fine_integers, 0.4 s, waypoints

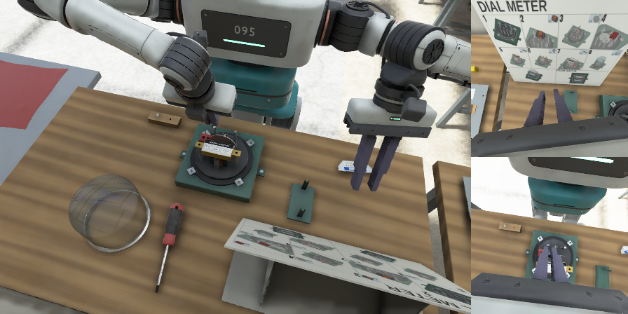R 317 -38 1050, -38 0 -92, 2 100 -1, 8. L 422 303 1075, 38 6 -92, 16 -99 0, 22. Base. Camera 747 111 1586, -53 -11 -84, -22 97 1
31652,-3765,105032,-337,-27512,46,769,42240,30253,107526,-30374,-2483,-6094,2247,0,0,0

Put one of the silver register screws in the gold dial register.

35297,2713,105032,-373,-27609,-60,19,42190,30210,107506,-30431,-2409,-6058,2247,-6,-4,0
